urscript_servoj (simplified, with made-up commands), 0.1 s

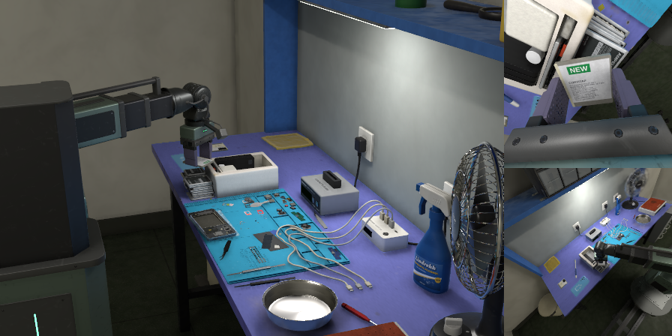R joints 65 61 61 0 -90 76, 275 -470 104, 0 0 -100, -63 77 0, 57. Torso joints 577. Camera -1478 -72 762, 89 -28 -36, -31 -95 -1
servoj([1.1269, 0.061, 0.061, 0.0050, -1.5710, 1.3268])
rq_move(100)
set_torso([0.577])

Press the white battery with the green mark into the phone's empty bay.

servoj([1.2321, 0.046, 0.046, 0.0049, -1.5708, 1.3787])
rq_move(109)
